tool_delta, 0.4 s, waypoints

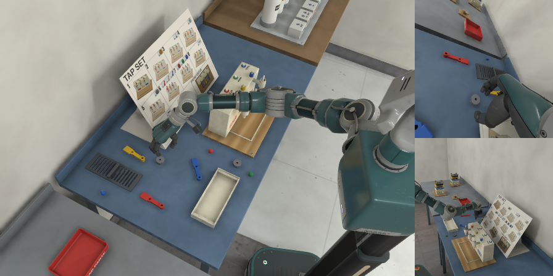R -83 1164 802, 1 100 0, -85 0 -52, 45, tips 15 17 124, 24 78 125, 6 77 125, -10 40 66, -22 39 59. Base. Camera 2042, 5 80 59, 100 -7 0

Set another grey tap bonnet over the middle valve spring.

R497526521500499497501t500500500i500500500m500500500r500500500l500500500 B500500500
